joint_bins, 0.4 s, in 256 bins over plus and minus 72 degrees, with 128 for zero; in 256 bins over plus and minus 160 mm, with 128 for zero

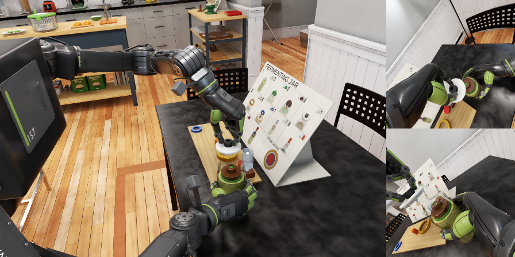R joints 42 34 -78 91 132 16 2, 520 20 90, 17 95 -27, 98 -17 0, 70, tips 15 5 124, 21 90 125, 4 90 125, -13 91 121, -28 87 109. L joints 74 33 -71 104 55 -73 40, 520 51 214, 0 -1 -100, -88 48 0, 10, tips 15 -28 125, 15 -62 125, 7 -44 65, -10 -43 58, -21 -41 53. Torso joints 394. Base. Camera 390 -559 610, 6 87 -50, 99 -10 -7

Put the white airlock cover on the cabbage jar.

128 128 128 128 128 128 128 147 128 128 128 128 128 128 128 128 128 128 128 128 128 128 128 127 120 124 124 122 130 133 0 128 128 128 128 128 128 128 128 128 128 128 128 128 128 128 128 128 128 128
